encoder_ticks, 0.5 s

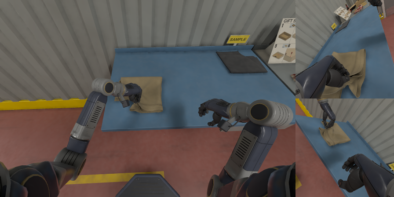R joints 49 13 -23 128 35 -110 -29, 374 -254 953, 0 0 -100, 91 41 0, 34, tips 15 22 124, 21 71 125, 4 71 125, -12 72 121, -27 74 109. L joints 25 29 -42 91 41 -74 -28, 521 58 885, 7 -9 -99, -63 77 -11, 0, tips 15 -38 125, 21 -50 125, 3 -49 126, -13 -47 122, -28 -49 109. Torso joints 593. Base. Head 0 53. Camera 108 0 1447, 61 0 -80, 0 -100 0
2607,2201,1789,3505,2445,797,1720,34,15,22,124,21,71,125,4,71,125,-12,72,121,-27,74,109,2330,2382,1575,3088,2518,1204,1730,0,15,-38,125,21,-50,125,3,-49,126,-13,-47,122,-28,-49,109,593,0,0,2048,2049,2647

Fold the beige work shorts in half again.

2607,2201,1788,3505,2445,798,1720,34,15,22,124,21,72,125,4,71,125,-12,72,121,-27,74,109,2426,2243,1606,3139,2611,1294,1544,0,21,-81,100,18,-25,113,5,-35,119,-13,-48,122,-28,-49,109,593,0,0,2048,2049,2646
